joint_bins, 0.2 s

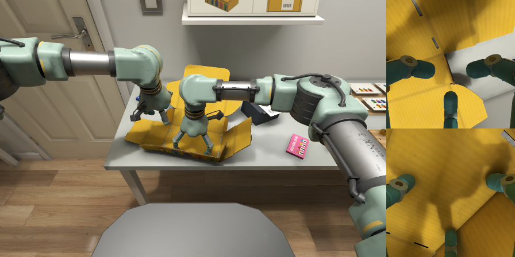R joints 86 12 -97 88 117 -99 -64, 498 -4 17, -1 0 -100, -99 17 1, 98, tips 0 -55 147, 48 27 146, -53 31 147. L joints 102 28 -107 100 105 -84 8, 570 115 102, 32 -1 -95, 3 100 0, 41, tips 0 29 133, 24 -14 133, -25 -14 133. Torso joints 275. Base. Head 0 47. Camera 102 1 530, 68 0 -73, 0 -100 0

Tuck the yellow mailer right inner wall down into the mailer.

128 128 128 129 128 128 128 120 128 142 126 101 111 126 147 117 127 117 122 136 105 128 133 89 73 128 128 128 128 128 128 128 128 128 128 128 128 128 128 128
